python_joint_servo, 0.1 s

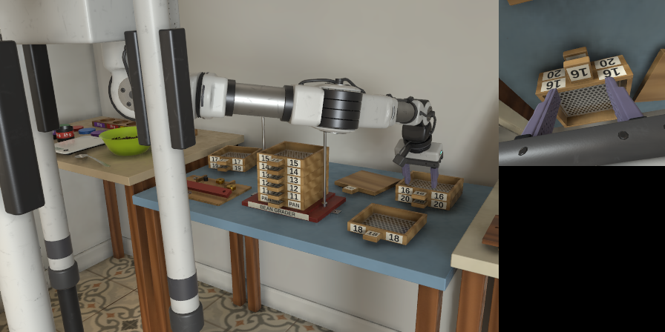R joints 64 83 -98 57 89 -56 -2, 860 -390 85, 39 -4 -92, 9 100 0, 60. Torso joints 671. Base. Camera -428 -625 535, 82 49 -30, 51 -86 -4
arm.servo_j([1.122, 1.441, -1.714, 0.994, 1.549, -0.976, -0.033])
arm.gripper.move(0.060)
torso.move(0.671)
base.move(0.000, 0.000, 0.000)

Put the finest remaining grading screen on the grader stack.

arm.servo_j([1.116, 1.434, -1.714, 0.984, 1.547, -0.972, -0.037])
